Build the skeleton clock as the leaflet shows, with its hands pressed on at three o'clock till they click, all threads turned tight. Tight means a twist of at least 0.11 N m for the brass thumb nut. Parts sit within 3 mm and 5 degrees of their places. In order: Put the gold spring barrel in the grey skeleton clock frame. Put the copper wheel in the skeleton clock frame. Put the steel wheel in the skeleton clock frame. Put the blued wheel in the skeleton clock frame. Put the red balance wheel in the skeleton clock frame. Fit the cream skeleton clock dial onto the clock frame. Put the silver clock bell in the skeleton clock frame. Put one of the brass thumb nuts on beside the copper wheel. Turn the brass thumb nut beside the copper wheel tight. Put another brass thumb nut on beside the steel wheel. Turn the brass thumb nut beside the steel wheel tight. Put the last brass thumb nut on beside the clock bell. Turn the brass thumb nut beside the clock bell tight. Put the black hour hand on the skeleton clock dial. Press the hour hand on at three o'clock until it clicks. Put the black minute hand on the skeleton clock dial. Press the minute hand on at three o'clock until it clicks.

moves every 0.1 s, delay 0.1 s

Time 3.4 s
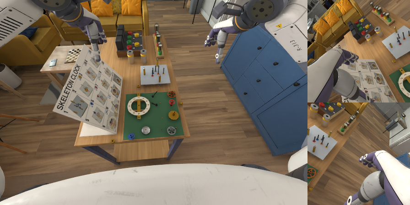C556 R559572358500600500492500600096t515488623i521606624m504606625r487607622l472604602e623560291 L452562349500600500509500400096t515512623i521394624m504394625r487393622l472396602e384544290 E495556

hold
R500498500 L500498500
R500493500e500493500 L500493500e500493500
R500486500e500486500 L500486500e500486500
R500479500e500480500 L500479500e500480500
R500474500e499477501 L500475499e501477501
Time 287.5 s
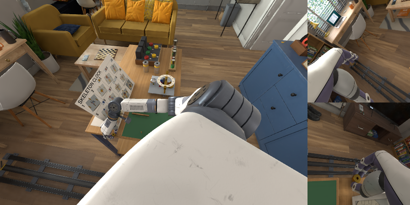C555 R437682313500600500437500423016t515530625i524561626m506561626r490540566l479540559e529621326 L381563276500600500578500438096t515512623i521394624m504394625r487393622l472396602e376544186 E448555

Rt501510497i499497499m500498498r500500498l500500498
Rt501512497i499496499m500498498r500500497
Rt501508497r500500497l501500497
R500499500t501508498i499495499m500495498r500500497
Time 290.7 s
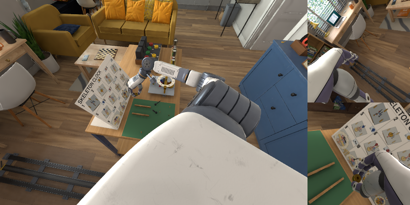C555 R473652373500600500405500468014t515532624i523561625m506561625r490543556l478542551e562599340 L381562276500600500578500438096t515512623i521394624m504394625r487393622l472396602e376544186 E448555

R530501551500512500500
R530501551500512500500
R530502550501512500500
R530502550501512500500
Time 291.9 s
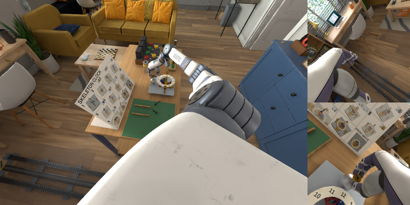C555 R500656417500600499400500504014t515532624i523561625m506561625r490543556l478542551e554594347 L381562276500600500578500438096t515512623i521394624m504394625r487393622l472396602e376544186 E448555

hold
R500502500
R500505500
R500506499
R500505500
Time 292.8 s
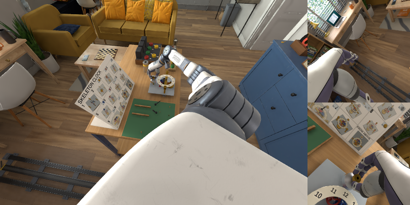C555 R500659417500600500400500504014t515532624i523561625m506561625r490543556l478542551e553595346 L381562276500600500578500438096t515512623i521394624m504394625r487393622l472396602e376544186 E448555

hold
hold
R500501500t501515495i499492497m500492496
R499501501500501500500t501516495
R499501501500504500500t501517495i499491498m500492497
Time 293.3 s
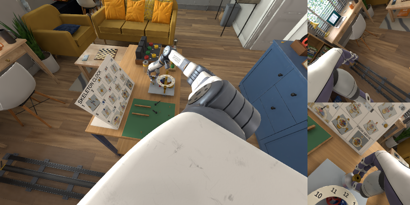C555 R500660417500600500400500504013t515532624i524560625m506560625r490543556l478542551e553595346 L381562276500600500578500438096t515512623i521394624m504394625r487393622l472396602e376544186 E448555

R500501501500508500500
R500500501501519500500
R500500501500530499500
R500500501500538500500
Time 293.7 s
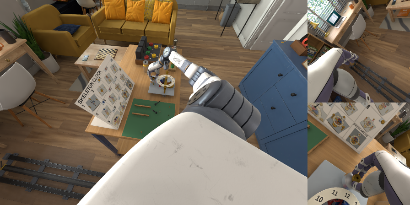C555 R500660417500600500401500516013t515532624i524559626m506560625r490543556l478542551e557596345 L381562276500600500578500438096t515512623i521394624m504394625r487393622l472396602e376544186 E448555

R499501500500541500500e523506484
R499501500500543500500e511521478
R499501500500544501500e497532475
R500500501500545500500t504518494i498493497
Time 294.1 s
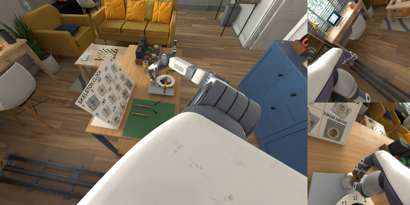C555 R499660417501600499425501566012t514532624i524559626m506560625r490543556l478542551e566600338 L381562276500600500578500438096t515512623i521394624m504394625r487393622l472396602e376544186 E448555

R500500501500550500500
R500501501500555500500
R500500501500559500500
R500500501500560499500
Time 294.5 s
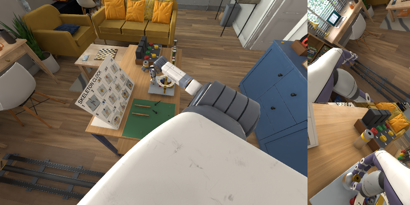C555 R499660417499600499483500598013t514532625i524559625m506560625r490543556l478542551e559612331 L381563276500600500578500438096t515512623i521394624m504394625r487393622l472396602e376544186 E448555

R500500501500561499500
R500500501499560499500
R500500501499553499500
R499500501499544499500
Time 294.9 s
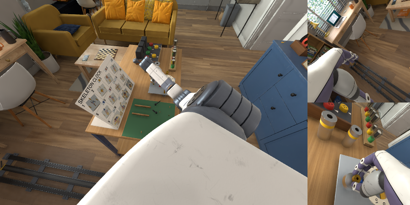C555 R500660418498600501561501579013t515531625i524559625m506559625r489543556l478542551e536618330 L381563276500600500578500438096t515512623i521394624m504394625r487393622l472396602e376544187 E448555

R500499500499529499500
R500499500499513499500
hold
hold
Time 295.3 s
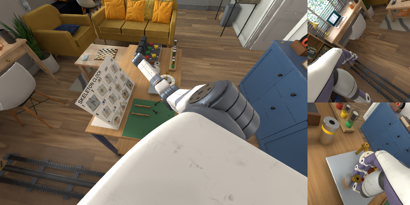C555 R500660417499600501588500547013t514532625i524559625m506559625r489543556l478542551e522614334 L381563276500600500578500438096t515512623i521394624m504394625r487393622l472396602e377544186 E448555

Rt503512496i499496498m500496498
Rt501503500i500499500m500499500
Rt500499500i500501500m500502500
Rt500497500i500504500m500504500
Rt500497500i500505500m500504500
Rm500503500
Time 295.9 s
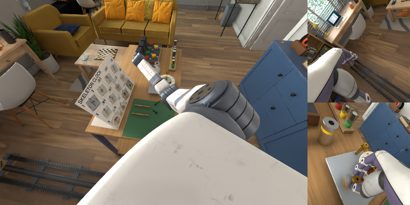C555 R500660418500600501588500547018t513528625i524560625m506562625r489543556l478542551e521614334 L381563276500600500578500438096t515512623i521394624m504394625r487393622l472396602e376544186 E448555

Rm500502500
R499500500t501500499r500499502l500500503
R500499500t501501499i500501500r500498506l501498505
R501498501t501501500r500499504l501497506
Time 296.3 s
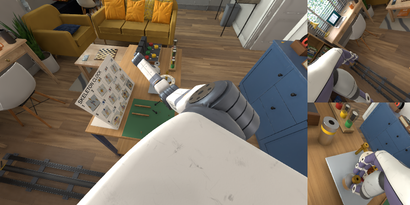C555 R499660418500600500588500547023t514527624i524564625m506565625r490542557l478542553e521614334 L381563276500600500578500438096t515512623i521394624m504394625r487393622l472396602e376544186 E448555

R502498503t501501500r501497504l500499503
R502499507500496500500r501498504l500500502
R502499511500492500500r500499503l500500502
R506499513500490500500r500501503l501499502
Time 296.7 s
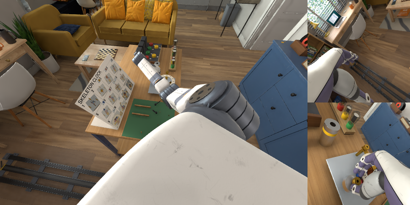C555 R500660419500600500587500550024t514526625i524565625m506565625r491539563l478540557e522613335 L381563276500600500578500438096t515512623i521394624m504394625r487393622l472396602e376544186 E448555

R509500512500491500500t501504499r500501501
R513501509500491500500r500501501
R515501505500490500500t499507499
R514500500500490500500t497507499
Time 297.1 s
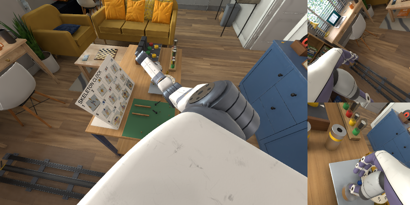C555 R503659424500600500579500561025t519526625i524565625m506565625r490540565l479539559e525613336 L381563276500600500578500438096t515512623i521394624m504394625r487393622l472396602e377544186 E448555

R510500495500490500500t494506499
R504500490500490500500
R499500488500490500500t498499500
R493501488500490500500t500497501
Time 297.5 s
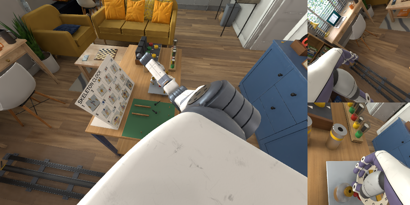C555 R506659422500600500570500571017t514533623i524565625m506565625r490540565l479539559e532615333 L380563276500600500578500438096t515512623i521394624m504394625r487393622l472396602e376544186 E448555

R489501490500490500500t501494501
R486501493500490500500t502492502e506502497
R484501497500490500500t503490502
R485501503500491500500t506490502
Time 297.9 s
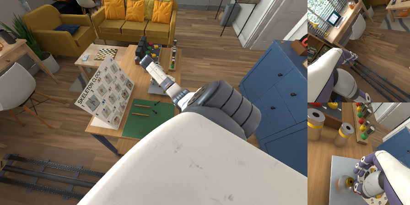C555 R503659418500600500560500580018t510532623i524565625m506565625r490540565l479539559e536618330 L380563276500600500578500438096t515512623i521394624m504394625r487393622l472396602e376544186 E448555

R487501508500491500500t507494501
R493500513500491500500t506499501
R499500514500490500500t502502500
R504500514500490501500t499504499
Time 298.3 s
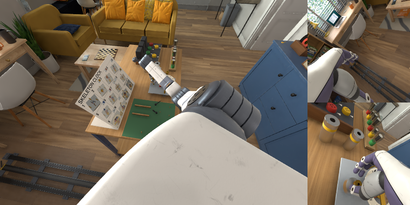C555 R499660421500600500548500588027t517523625i524565625m506565625r490540565l479539559e537616332 L381563276500600500578500438096t515512623i521394624m504394625r487393622l472396602e377544186 E448555

R507500512500490500500t497505499
R510500508500491500500t496506499
R511501504500491500500t495505499
R512501498500491500500t493505499
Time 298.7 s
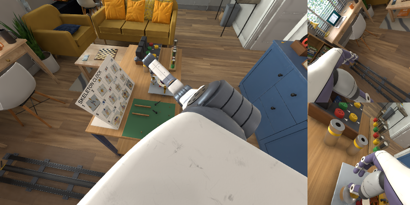C555 R501660426500600500536500593023t521527625i524565625m506565625r490540565l479539559e540614334 L381563276500600500578500438096t515512623i521394624m504394625r487393622l472396602e377544186 E448555

R509501492500490500500t492502499
R504500487500490500500t495499500
R499500485500490500500
R494500486500490500500t500497501
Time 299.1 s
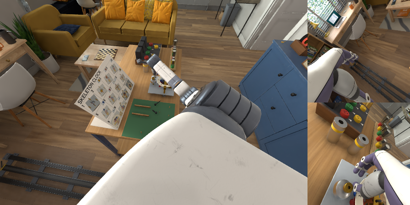C555 R503660422500600500523500597018t511532623i524565625m506565625r490540565l479539559e546615332 L380563276500600500578500438096t515512623i521394624m504394625r487393622l472396602e376544186 E448555

R490500489500490500500t501496501
R488500494500490500500t503496501
R487500499500491500500t505497501
R487500505500491501500t506499501
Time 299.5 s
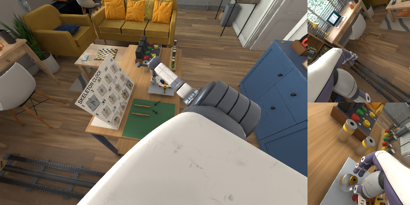C555 R500660419500600500509500600023t510527624i524565625m506565625r490540565l479539559e550616329 L380563276500600500578500438096t515512623i521394624m504394625r487393622l472396602e376544186 E448555

R489500510500491501500t506501500
R494500513500490500500
R498500515500490500500t503505499
R503501514500491500500t501506499
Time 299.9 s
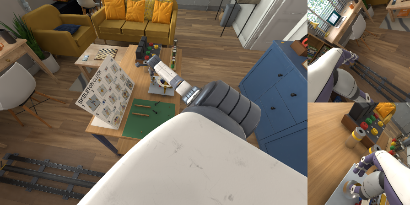C555 R496660422500600500496500600027t518523625i524565625m506565625r490540565l479539559e549614332 L381563276500600500578500438096t515512623i521394624m504394625r487393622l472396602e377544186 E448555

R507500512500491500500t498507499
R510500507500491500500t496505499
R511501501500490500500
R510501494500490500500t497500500
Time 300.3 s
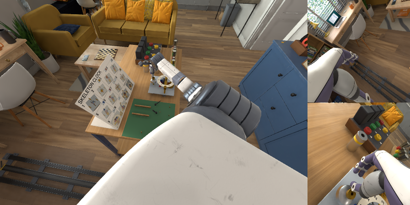C555 R498660426500600500483500599019t517531624i524565625m506565625r490540565l479539559e551611334 L381563276500600500578500438096t515512623i521394624m504394625r487393622l472396602e376544186 E448555

R508500489500490500500
R504501485500490500500t498496501
R500501484500491500500t499493501
R496501484500491500500t501491502e514497496
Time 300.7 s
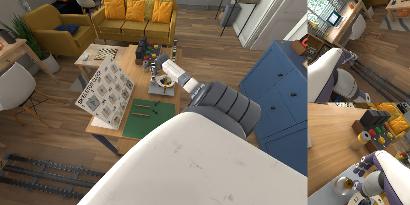C555 R501660422500600500469500595015t512536623i524565625m506565625r490540565l479539559e558610333 L381563276500600500578500438096t515512623i521394624m504394625r487393622l472396602e376544186 E448555

R493501486500492500500t503491502
R494500491500495500500t505494502
Rt503497501
Rt501501500
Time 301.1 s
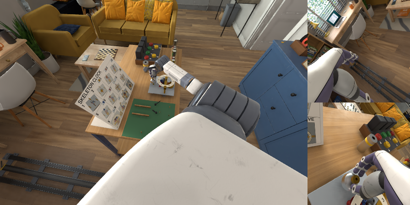C555 R499660418500600500461500592025t515525625i524565625m506565625r490540565l479539559e562609332 L381563276500600500578500438096t515512623i521394624m504394625r487393622l472396602e376544186 E448555

Rt500503499r500500501l500500501
hold
hold
R494500502
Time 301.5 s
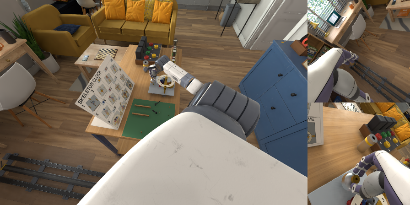C555 R499660418500600500461500592022t515528624i524565625m506565625r490540566l479539560e562609332 L381563276500600500578500438096t515512623i521394624m504394625r487393622l472396602e376544186 E448555

R489499505
R488499507t500501500
R490499510t501504500
R493500513t501507499
